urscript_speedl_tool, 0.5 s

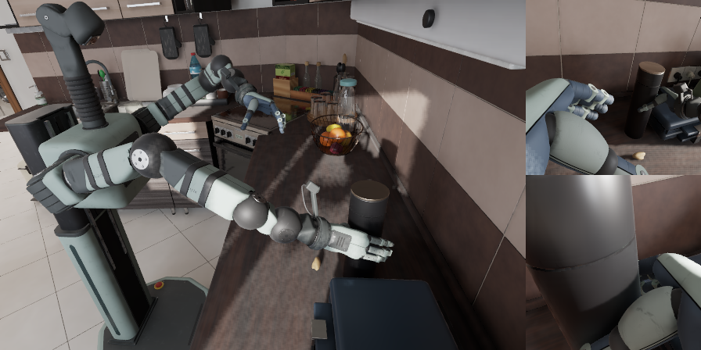R 193 445 480, 59 53 61, 72 -1 -69, 81, tips 13 -11 103, 18 89 104, 3 90 105, -11 88 103. L -20 266 719, -9 56 -82, -99 1 11, 81, tips 13 10 103, 17 -89 104, 4 -89 106, -11 -90 102. Camera 1431, -4 50 87, 100 7 0

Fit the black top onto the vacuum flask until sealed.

speedl(in_tool([-0.030, -0.002, -0.154, 0.00, 0.00, 0.00]), a=5) # right
rq_move(0) # right
set_thumb([0.000, 0.000, 0.000]) # right
set_index([0.000, 0.000, 0.000]) # right
set_middle([0.000, 0.000, 0.000]) # right
set_ring([0.000, 0.000, 0.000]) # right
speedl(in_tool([0.000, 0.001, 0.000, 0.00, 0.00, 0.00]), a=5) # left
rq_move(0) # left
set_thumb([0.000, 0.000, 0.000]) # left
set_index([0.000, 0.000, 0.000]) # left
set_middle([0.000, 0.000, 0.000]) # left
set_ring([0.000, 0.000, 0.000]) # left
